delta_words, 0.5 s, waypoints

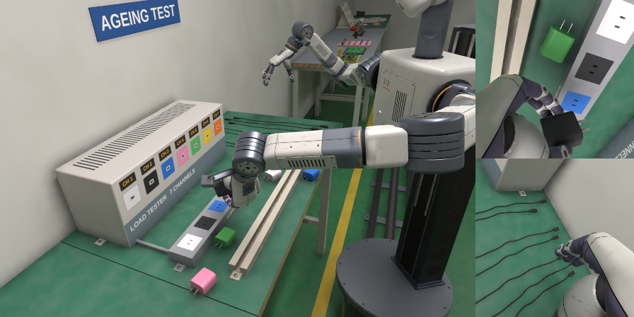R 153 397 1381, 0 100 0, -99 0 -16, 96, tips 15 -12 123, 21 106 124, 4 106 125, -13 107 122, -28 104 102. L -66 479 706, -46 35 81, -29 -93 24, 34, tips 14 -23 124, 23 -72 125, 6 -72 125, -10 -43 56, -22 -42 51. Base. Camera 608, -3 49 87, 100 7 0

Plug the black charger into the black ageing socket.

R right 0 L left 12 down 2 near 7 tipaway 10 ccw 15 tipright 13 close 14t502471491i499515496m500516494r500500500l500500500 B500500500
